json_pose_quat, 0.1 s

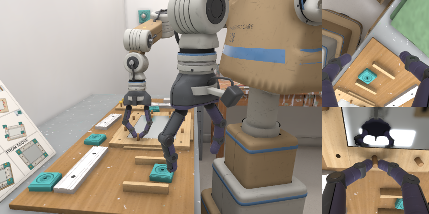R 439 -17 56, 4 14 -99, -96 29 0, 5, tips 0 -12 146, 0 10 147. L 356 349 170, 0 0 -100, 91 41 0, 80, tips 0 48 146, 0 -48 146. Base. Camera 465 691 374, -14 -94 -30, -99 16 -3
{"right": {"position": [0.439, -0.017, 0.056], "rotation": [0.060, -0.595, 0.801, 0.045], "gripper": 0.005, "thumb": [0.000, -0.012, 0.146], "index": [0.000, 0.010, 0.147]}, "left": {"position": [0.356, 0.349, 0.170], "rotation": [0.001, 0.545, 0.838, -0.002], "gripper": 0.080, "thumb": [0.000, 0.048, 0.146], "index": [0.000, -0.048, 0.146]}, "base": [0.000, 0.000, 0.000]}

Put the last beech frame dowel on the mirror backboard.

{"right": {"position": [0.439, -0.017, 0.055], "rotation": [0.061, -0.595, 0.801, 0.045], "gripper": 0.009, "thumb": [0.000, -0.015, 0.146], "index": [0.000, 0.014, 0.147]}, "left": {"thumb": [0.000, 0.049, 0.146]}}
